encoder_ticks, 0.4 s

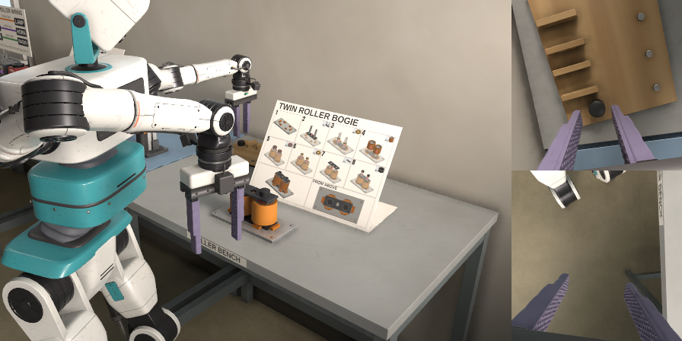R joints 119 32 -117 108 -69 73 -75, 421 -128 967, 0 0 -100, 61 79 0, 83. L joints -50 69 66 55 -109 93 -76, 142 791 863, 0 0 -100, -38 -93 0, 44. Torso joints 354. Base. Camera 779 -967 1519, -29 87 -40, 95 32 1
3407,2408,719,3277,1265,2884,1193,83,1480,2828,2803,2673,803,3110,1178,44,354,0,0,2048

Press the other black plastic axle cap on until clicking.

3407,2408,719,3277,1265,2884,1193,83,1493,2824,2763,2662,813,3082,1176,44,354,0,0,2048
